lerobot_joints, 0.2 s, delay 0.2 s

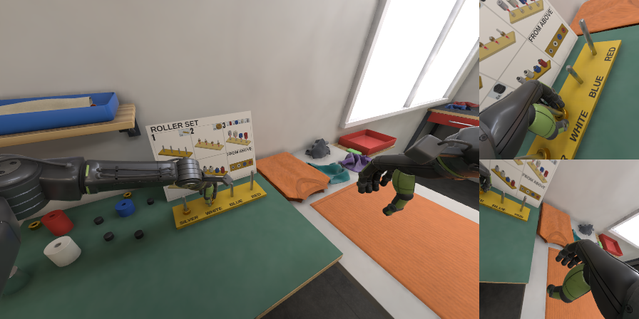R joints 89 76 -50 127 -93 95 -136, 379 -299 231, -1 0 -100, 100 9 -1, 49, tips 14 15 124, 21 79 125, 4 79 125, -13 80 122, -28 81 110. L joints 103 33 -113 98 63 -55 70, 564 107 42, 0 0 -100, -99 14 0, 25, tips 15 -26 124, 21 -64 125, 3 -67 126, -12 -59 122, -28 -61 109. Torso joints 352. Base. Head 0 32. Camera 111 0 495, 85 0 -52, 0 -100 0
{"right_j1.pos": 88.6, "right_j2.pos": 76.5, "right_j3.pos": -49.6, "right_j4.pos": 127.4, "right_j5.pos": -92.6, "right_j6.pos": 95.4, "right_j7.pos": -136.1, "right_grip.pos": 51, "right_thumb_x.pos": 14.5, "right_thumb_y.pos": 14.7, "right_thumb_z.pos": 124.2, "right_index_x.pos": 21.4, "right_index_y.pos": 79.1, "right_index_z.pos": 125.3, "right_middle_x.pos": 3.6, "right_middle_y.pos": 79.0, "right_middle_z.pos": 125.2, "right_ring_x.pos": -12.8, "right_ring_y.pos": 79.7, "right_ring_z.pos": 121.7, "right_little_x.pos": -27.8, "right_little_y.pos": 81.3, "right_little_z.pos": 109.7, "left_j1.pos": 103.3, "left_j2.pos": 33.0, "left_j3.pos": -112.6, "left_j4.pos": 98.3, "left_j5.pos": 62.9, "left_j6.pos": -55.4, "left_j7.pos": 70.1, "left_grip.pos": 26, "left_thumb_x.pos": 14.6, "left_thumb_y.pos": -26.1, "left_thumb_z.pos": 123.9, "left_index_x.pos": 21.4, "left_index_y.pos": -64.5, "left_index_z.pos": 125.3, "left_middle_x.pos": 3.3, "left_middle_y.pos": -66.9, "left_middle_z.pos": 125.9, "left_ring_x.pos": -12.1, "left_ring_y.pos": -58.7, "left_ring_z.pos": 121.5, "left_little_x.pos": -27.9, "left_little_y.pos": -61.2, "left_little_z.pos": 109.1, "t1.pos": 352.0, "forward.pos": 0.0, "left.pos": 0.0, "turn_left.pos": 0.0, "pan.pos": 0.1, "tilt.pos": 31.5}

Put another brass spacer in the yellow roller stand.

{"right_j1.pos": 88.6, "right_j2.pos": 76.5, "right_j3.pos": -49.6, "right_j4.pos": 127.4, "right_j5.pos": -92.6, "right_j6.pos": 95.4, "right_j7.pos": -136.1, "right_grip.pos": 52, "right_thumb_x.pos": 14.5, "right_thumb_y.pos": 14.5, "right_thumb_z.pos": 124.3, "right_index_x.pos": 21.3, "right_index_y.pos": 78.9, "right_index_z.pos": 125.3, "right_middle_x.pos": 3.6, "right_middle_y.pos": 78.6, "right_middle_z.pos": 125.2, "right_ring_x.pos": -12.7, "right_ring_y.pos": 79.5, "right_ring_z.pos": 121.8, "right_little_x.pos": -27.7, "right_little_y.pos": 81.1, "right_little_z.pos": 109.7, "left_j1.pos": 103.3, "left_j2.pos": 32.9, "left_j3.pos": -112.5, "left_j4.pos": 98.2, "left_j5.pos": 63.0, "left_j6.pos": -55.4, "left_j7.pos": 70.0, "left_grip.pos": 39, "left_thumb_x.pos": 14.6, "left_thumb_y.pos": -20.2, "left_thumb_z.pos": 123.9, "left_index_x.pos": 21.4, "left_index_y.pos": -72.2, "left_index_z.pos": 125.3, "left_middle_x.pos": 4.3, "left_middle_y.pos": -72.4, "left_middle_z.pos": 125.6, "left_ring_x.pos": -12.1, "left_ring_y.pos": -72.7, "left_ring_z.pos": 121.6, "left_little_x.pos": -27.8, "left_little_y.pos": -74.6, "left_little_z.pos": 109.1, "t1.pos": 352.0, "forward.pos": -0.1, "left.pos": 0.2, "turn_left.pos": 0.0, "pan.pos": 0.3, "tilt.pos": 31.6}
